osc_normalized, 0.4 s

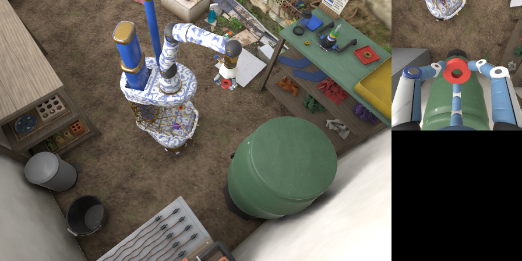R 428 -121 1121, 0 -1 -100, 91 42 -1, 46, tips 0 -30 146, 27 16 146, -27 16 146. Base. Camera 458 -888 2206, -10 39 -91, 97 25 1

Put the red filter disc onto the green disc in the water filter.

[0.000, 0.000, 0.000, 0.000, 0.000, 0.000, 0.56, 0.000, 0.000, 0.000, 0.000, 0.000, 0.000, 0.000, 0.000, 0.000, 0.021, 0.380, 0.192]
